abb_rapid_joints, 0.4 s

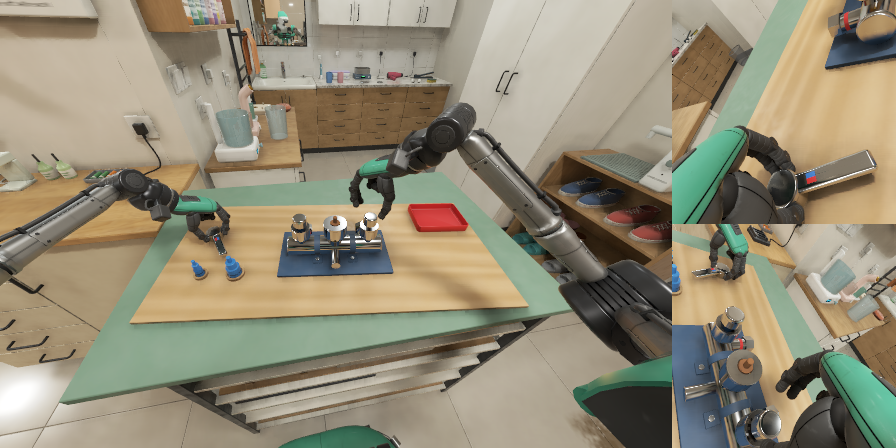R joints 49 47 -28 115 63 -85 9, 500 -173 1030, 1 0 -100, 82 57 1, 50, tips 15 14 124, 24 79 126, 6 80 125, -10 40 66, -21 39 60. L joints 70 41 -63 66 92 -60 -39, 625 217 895, 0 0 -100, -60 80 0, 31, tips 15 -24 124, 25 -69 125, 7 -71 126, -10 -43 56, -22 -42 51. Torso joints 271. Base. Head -11 36. Camera 128 -17 1332, 73 -16 -67, -19 -98 2
T_ROB_R: MoveAbsJ [49.3,47.4,-28.2,114.9,63.4,-84.9,8.7], vmax, fine, tool0;
T_ROB_R: g_MoveTo 50.0;
T_ROB_R: Set_thumb [15.1,14.1,124.4];
T_ROB_R: Set_index [23.6,78.6,125.6];
T_ROB_R: Set_middle [6.0,79.6,125.4];
T_ROB_R: Set_ring [-10.1,39.9,66.2];
T_ROB_R: Set_little [-21.4,39.0,59.5];
T_ROB_L: MoveAbsJ [69.9,41.4,-63.4,65.7,91.5,-60.1,-39.2], vmax, fine, tool0;
T_ROB_L: g_MoveTo 30.9;
T_ROB_L: Set_thumb [15.2,-24.1,124.1];
T_ROB_L: Set_index [24.7,-69.2,125.3];
T_ROB_L: Set_middle [7.0,-70.8,125.5];
T_ROB_L: Set_ring [-10.4,-43.1,55.6];
T_ROB_L: Set_little [-22.1,-41.8,50.6];
Set_torso [270.9];
Set_base [0.0,0.0,0.0];
Set_head [-11.3,36.4];

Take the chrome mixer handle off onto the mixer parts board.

T_ROB_R: MoveAbsJ [44.3,49.0,-28.3,115.0,61.8,-80.3,7.1], vmax, fine, tool0;
T_ROB_R: g_MoveTo 34.4;
T_ROB_R: Set_thumb [15.2,22.3,124.4];
T_ROB_R: Set_index [23.6,69.4,125.6];
T_ROB_R: Set_middle [6.0,71.2,125.4];
T_ROB_R: Set_ring [-10.1,40.0,66.3];
T_ROB_R: Set_little [-20.8,39.5,59.3];
T_ROB_L: MoveAbsJ [69.8,42.0,-63.7,67.0,90.2,-59.1,-36.6], vmax, fine, tool0;
T_ROB_L: g_MoveTo 33.8;
T_ROB_L: Set_thumb [15.3,-22.7,124.2];
T_ROB_L: Set_index [24.7,-70.3,125.3];
T_ROB_L: Set_middle [7.0,-71.8,125.5];
T_ROB_L: Set_ring [-10.6,-43.4,55.5];
T_ROB_L: Set_little [-21.4,-41.0,51.3];
